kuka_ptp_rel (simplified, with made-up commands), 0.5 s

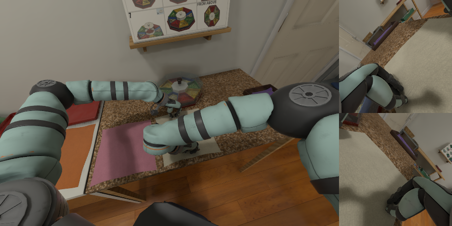R joints 116 7 -97 96 -137 127 -55, 389 59 811, 1 -1 -100, 52 -85 2, 4, tips 13 27 103, 18 38 104, 4 50 104. L joints 86 70 -83 103 106 -40 0, 554 161 813, 1 -3 -100, -53 85 -3, 8, tips 13 -19 105, 17 -39 104, 4 -39 104. Torso joints 155. Base. Head 20 36. Camera 201 33 1263, 60 28 -75, 33 -94 -8

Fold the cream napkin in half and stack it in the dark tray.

R: PTP_REL {A1 0.05, A2 -0.11, A3 0.01, A4 -0.07, A5 0.03, A6 0.05, A7 0.00}
R: GRIP(0.4)
R: SET_thumb({thumb_x 0.3, thumb_y 5.2, thumb_z 0.1})
R: SET_index({index_x -0.2, index_y 5.2, index_z 0.0})
R: SET_middle({middle_x 0.0, middle_y -1.5, middle_z 0.0})
L: PTP_REL {A1 -0.05, A2 0.12, A3 0.02, A4 0.09, A5 0.02, A6 0.06, A7 -0.08}
L: GRIP(0.0)
L: SET_thumb({thumb_x -0.3, thumb_y -3.3, thumb_z 0.6})
L: SET_index({index_x 0.2, index_y -5.8, index_z 0.3})
L: SET_middle({middle_x 0.2, middle_y -6.3, middle_z 0.8})
